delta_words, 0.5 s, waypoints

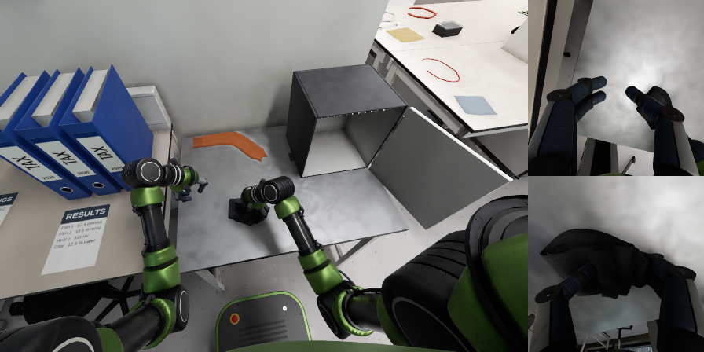R -47 754 357, -10 99 3, 94 11 -32, 53, tips 0 -37 145, 12 33 147, -12 33 147. L -249 653 383, -3 99 17, 88 -5 46, 27, tips 0 22 145, 12 -21 147, -12 -21 146. Base. Head -10 55. Camera 1595, 0 82 57, 100 0 0

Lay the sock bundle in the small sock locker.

R left 7 down 6 away 2 tipnear 1 tipright 1 close 17t500509501i500490500m500490500 L right 0 close 1t500500500i500500500m500500500
